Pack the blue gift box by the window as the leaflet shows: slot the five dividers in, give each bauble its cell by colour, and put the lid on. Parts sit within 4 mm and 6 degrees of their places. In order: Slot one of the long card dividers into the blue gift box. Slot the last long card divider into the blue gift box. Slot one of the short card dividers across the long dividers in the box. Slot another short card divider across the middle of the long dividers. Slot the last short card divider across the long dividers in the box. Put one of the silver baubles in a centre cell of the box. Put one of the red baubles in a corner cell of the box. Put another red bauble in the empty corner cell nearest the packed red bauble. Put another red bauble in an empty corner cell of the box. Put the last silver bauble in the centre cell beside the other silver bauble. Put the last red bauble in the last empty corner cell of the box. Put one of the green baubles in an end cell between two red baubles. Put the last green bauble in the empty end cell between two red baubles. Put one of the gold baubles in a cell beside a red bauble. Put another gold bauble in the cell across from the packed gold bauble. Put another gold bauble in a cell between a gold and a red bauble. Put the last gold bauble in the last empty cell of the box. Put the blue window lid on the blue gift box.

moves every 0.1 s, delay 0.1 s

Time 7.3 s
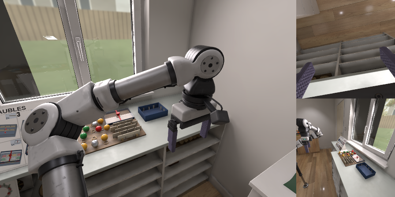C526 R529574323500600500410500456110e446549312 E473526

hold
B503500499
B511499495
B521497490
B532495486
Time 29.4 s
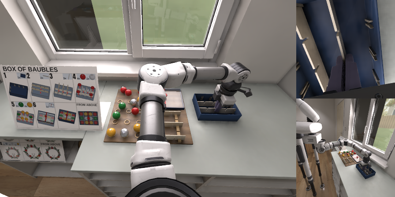C545 R589636361501600500496500400002e502568336 E516545

hold
R500500500500500500514
hold
hold
hold
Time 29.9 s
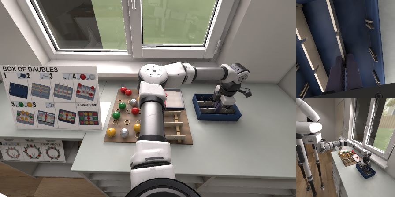C545 R589636361501600500496500400012e502569336 E516545

R500499500
R500491500
R498482499500500500512
R492472495
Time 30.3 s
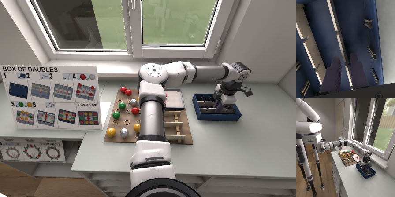C545 R589632361501600500496500400028e502567336 E516545

R483466490
R472469484
R463477478
R457486475
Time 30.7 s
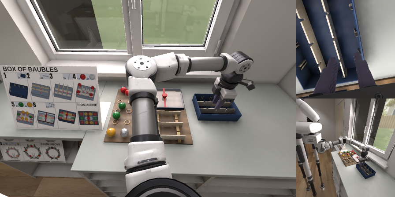C545 R578620354501600500496500400028e489559333 E516545

R455492474
R455497474
R455499473
R455500473
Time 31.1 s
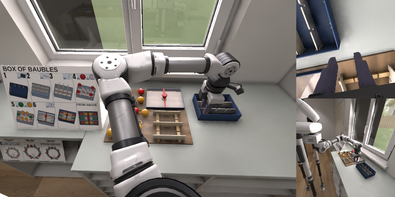C545 R558618343501600501496501400028e469555326 E516545

R455500473
R455501473
R455503474e457505471
R456504474
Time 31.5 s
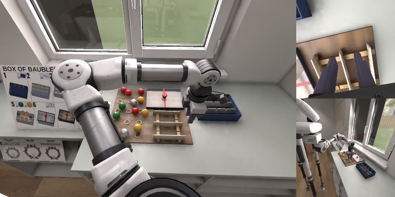C545 R538618331501600500496500400028e449555314 E516545

R458506476
R466510480
R476513485
R487513492
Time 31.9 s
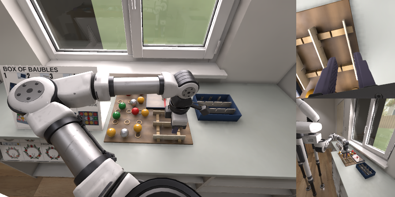C545 R524622323501600500496500400028e435559302 E516545

R496511498
R500507500
R500502500500499500500
hold
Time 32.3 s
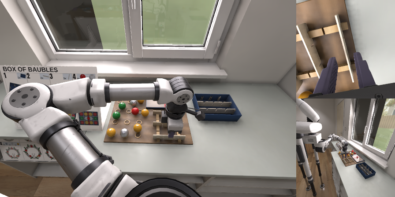C545 R523625322500600500496500400028e434560301 E516545

hold
R500507500500500501496
R500515500
R500519500
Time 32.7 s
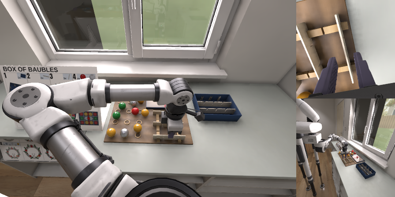C545 R522628322500600500497500400028e435561302 E516545

R500520500
R500516500500500500496
R500510500
R500505500500500500496
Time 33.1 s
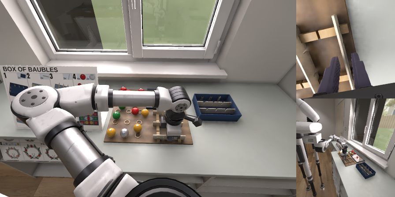C545 R522635322500600500497500400020e435563303 E516545

hold
hold
R500500500500500499496
hold
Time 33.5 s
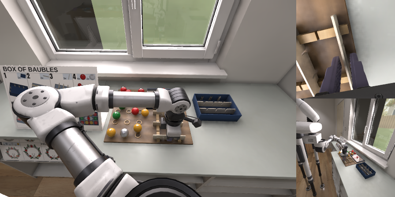C545 R522636322500600500497500400012e435564303 E516545

R500500500500500500497
hold
R500500501500500500497
hold
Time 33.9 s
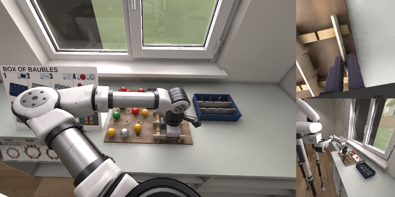C545 R522636322500600500497500400003e435564303 E516545

R500500500500500500497
hold
hold
R500491500500500500506
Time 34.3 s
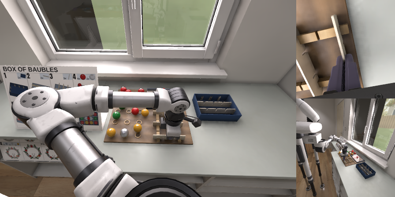C545 R522636322500600500497500400002e435564303 E516545

R501480501
R506469504500499500500
R512463507500498500500
R520468511500494500500
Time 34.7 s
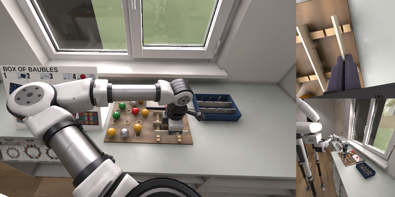C545 R524626323500600500498500400002e436560303 E516545

R525476514500488500500
R527485515500484500500
R526490515500483500500
R526494515500483500500
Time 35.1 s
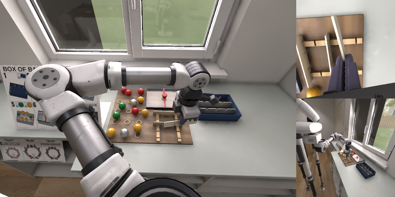C545 R536616330500600500520500402002e448552312 E516545

R526496514500482500500e525496518
R526498514500482500500e523508520
R526499515501482500500e523511520
R526500515501483500500
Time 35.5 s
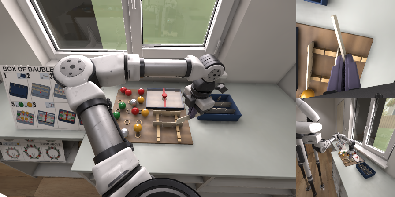C545 R548614336500600499545500411002e459553320 E516545

R526500515500483500500
R526500515500482499500
R526500515501482499500
R525500514501482500500
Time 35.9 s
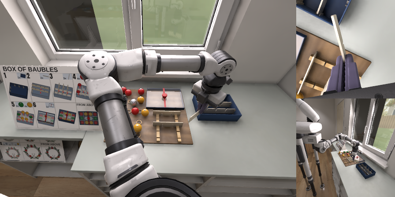C545 R559614343500600499567499426002e470552325 E516545

R526500514500483500500
R526500515500483500500
R526500515501482500500
R526499514501482499500
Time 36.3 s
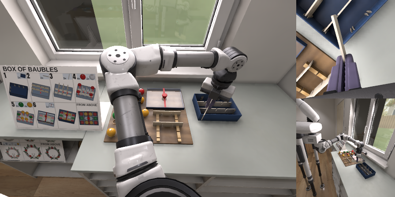C545 R569614348500600499583500444002e479551328 E516545

R526500514500482499500
R526500515500483500500
R526501515501483500500
R526501515501482500500
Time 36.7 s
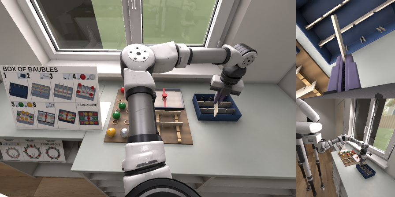C545 R582614355500600499596500471002e495551331 E516545

R526502515500482500500
R530503517500485500500
R533505519501488500500
R531509517501493500500
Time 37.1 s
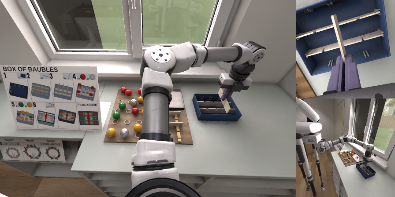C545 R595616363500600499600500494002e510553333 E516545

R524512513
R513513508
R505511503501500499500
R501506500
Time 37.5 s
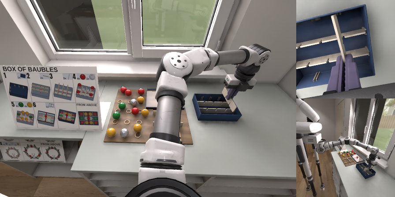C545 R602621366500600500600500496002e518558333 E516545

hold
hold
R500506500
R500513501
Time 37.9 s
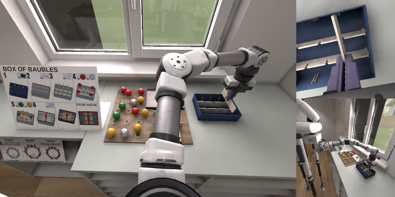C545 R602622366501600500600499496002e517558333 E516545

R500517500
R500517500
R500517500
R500517500
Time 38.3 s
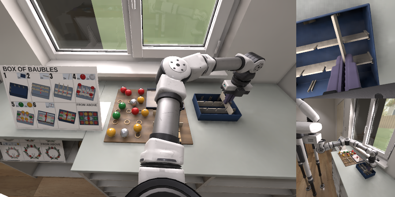C545 R602629367501600500600499496002e518562334 E516545

R500515500
R500514500
R500511500
R500508500
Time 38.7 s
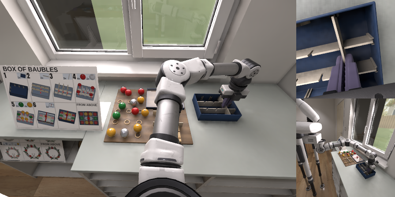C545 R602635366501600500600499496002e518564334 E516545

hold
hold
hold
R500501500
hold
hold
R500500500500500500514
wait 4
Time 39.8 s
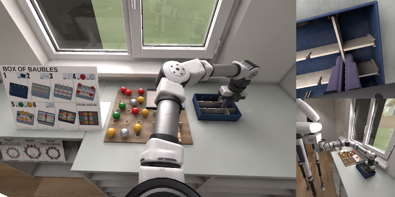C545 R602636367501600500600499496002e518565335 E516545

hold
R500495500
R499487500
R495477498500502500512
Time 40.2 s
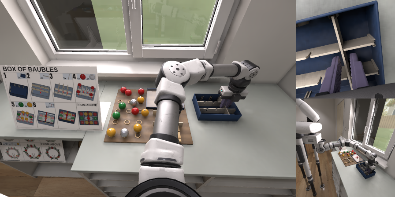C545 R602635366501600500600499496016e518565334 E516545

R488469496500506500500
R482470494500511500500
R477477492500515500500
R475485491499517500500
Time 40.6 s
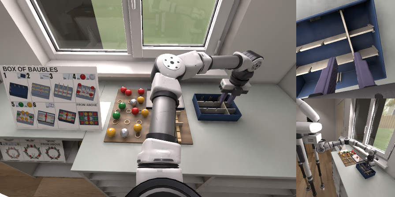C545 R596623365501600500599499484028e509557334 E516545

R474490491499518501500
R473493491500518501500
R472495490500518500500
R472496490500518500500
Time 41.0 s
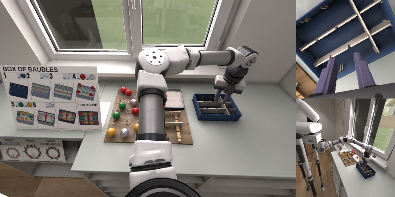C545 R584619360500600500591500458028e496554333 E516545

R472498490499518500500
R472499490499518500500
R472500490500518501500
R472500490500518501500
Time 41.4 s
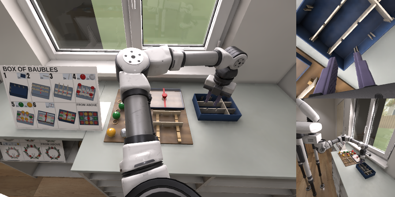C545 R572618356501600500576500435028e483553330 E516545

R473500490499518500500
R472500490499518500500
R472500490500518500500
R472500490500518500500
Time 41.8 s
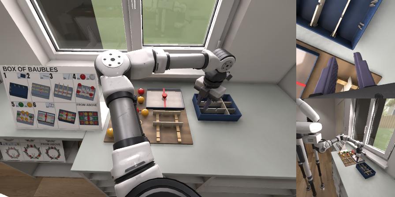C545 R560618352501600500556500417028e471554326 E516545

R472500490500518500500
R472500490499518501500
R472501490499518501500
R472501491500518500500
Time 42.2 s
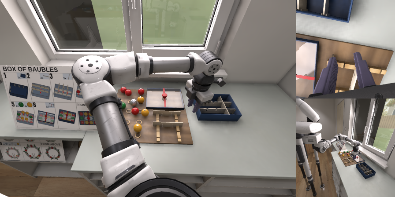C545 R549618348500600500534500406028e462555322 E516545

R472501491500518500500
R470502489500517500500
R466504488500515501500
R466507488499511501500
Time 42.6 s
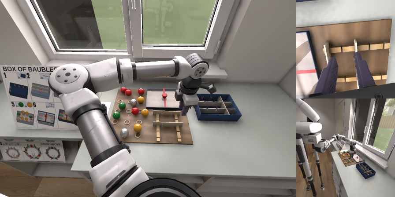C545 R534619343501600500505500400028e446558313 E516545

R470511489499506500500e475512480
R479513493e481512485
R490513497
R498509499
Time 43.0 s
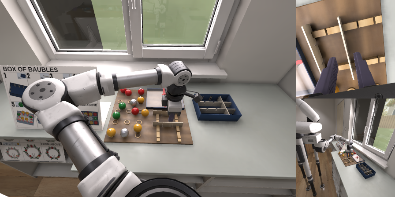C545 R523623339501600500497500400028e438562307 E516545

hold
R500501500
R500500500
hold
R500504500500500500496
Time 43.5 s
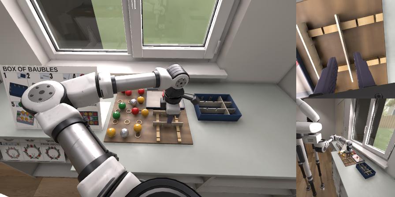C545 R523625339500600499497499400028e438563307 E516545

R500510500
R501516501
R501520500
R500519500
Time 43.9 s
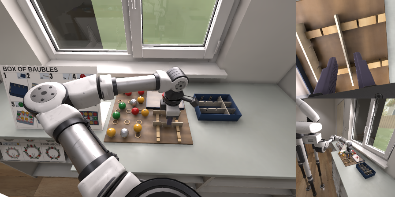C545 R523629339500600499497499400028e439564307 E516545

R499514500501500500496
R500508500
R500503500500500500496
R500500500
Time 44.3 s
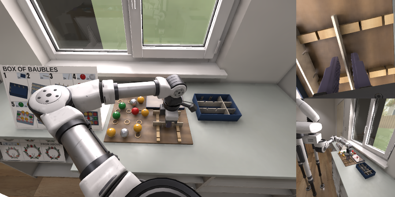C545 R523635339500600500497500400016e439567308 E516545

hold
R500500500500500500496
hold
R500500500500500500497
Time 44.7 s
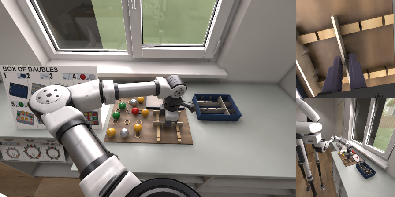C545 R523635339500600500497500400012e439567308 E516545

hold
R500500500500500500497
hold
R500500500500500500497
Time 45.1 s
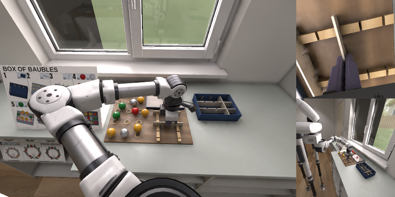C545 R523635339500600500497500400002e439567308 E516545

hold
hold
R500500500500500500506
hold
hold
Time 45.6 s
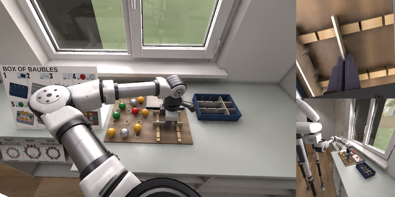C545 R523635339500600500497500400002e439567308 E516545

hold
hold
R500491500
R501480500
R506469502500499500500
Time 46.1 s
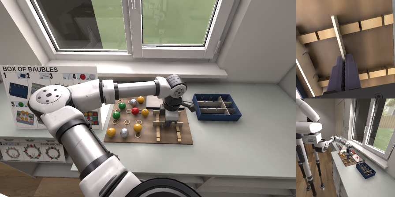C545 R523633339500600500497500400002e439565307 E516545

R512464506500496500500
R518470508500490500500
R521479508500485500500
R522486509500483500500
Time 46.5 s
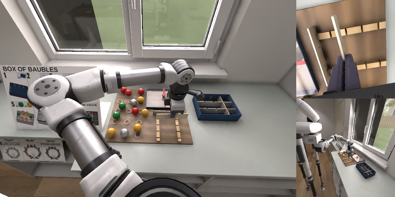C545 R529620341500600500507500400002e445558312 E516545

R522490510500482500500
R522493510500481500500
R523495510500481500500
R523496510500482499500
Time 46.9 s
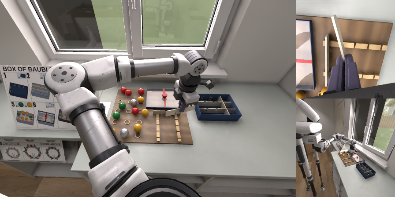C545 R539615346500600500534500406002e455554318 E516545

R523497510501482499500
R523499510501482500500
R523500510500482500500
R523500510500482500500
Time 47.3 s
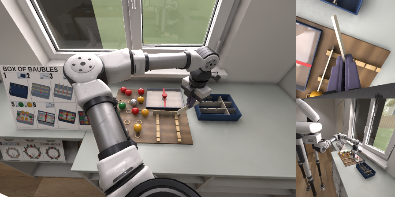C545 R548614349500600500556500417002e462552321 E516545

R524499510500482500500
R524500510500481500500
R523500510501481499500
R523500510501482499500e521503509
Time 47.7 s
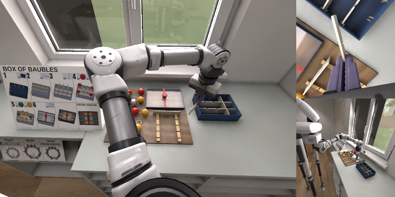C545 R559614354500600499579500439002e475550326 E516545

R523500510500482500500e522513512
R524501510500482500500e523513511
R523501510501482500500
R523501510501482500500
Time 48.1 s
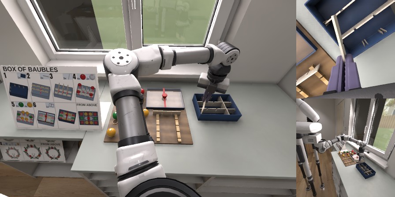C545 R568614358500600499591499459002e482553330 E516545

R524501510500482500500
R526503511500482500500
R528504512500483500500
R529508512501489500500
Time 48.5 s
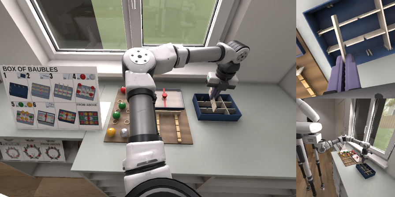C545 R581615363500600499599500489002e497554333 E516545

R526512511
R516513507
R506511502500500499500
R500506500
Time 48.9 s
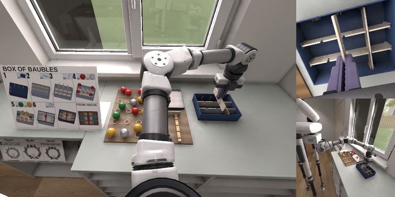C545 R590620367500600500600500496002e505558334 E516545

R499502500
hold
hold
R500506500
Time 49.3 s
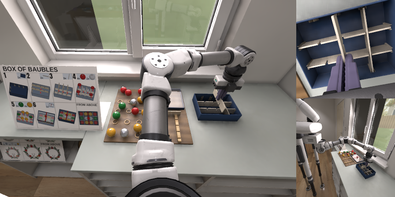C545 R590621367501600500600499496002e505558334 E516545

R500513500
R500517500
R500517500
R500517500
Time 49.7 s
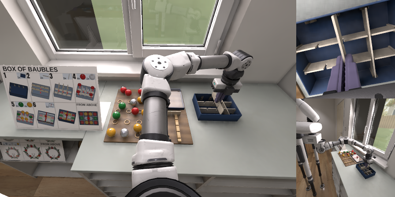C545 R589626367500600500600500496002e505560335 E516545

R500517500
R500515500
R500514499
R500511499
